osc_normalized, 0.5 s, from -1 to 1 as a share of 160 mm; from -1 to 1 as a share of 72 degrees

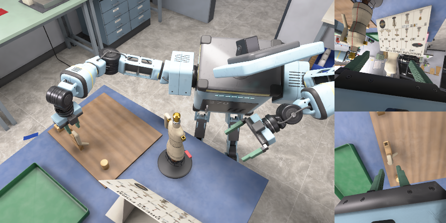R 364 -694 217, -4 -7 -100, -82 57 -1, 34. L 449 -19 333, 40 -79 -47, 89 45 -1, 110. Base. Camera 960 -208 1092, -64 -8 -76, -11 99 0

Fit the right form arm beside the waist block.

[-0.020, -0.016, -0.319, 0.000, 0.000, 0.000, 0.39, 0.000, 0.000, 0.000, 0.000, 0.000, 0.000, -1.00, 0.000, 0.000, 0.000]
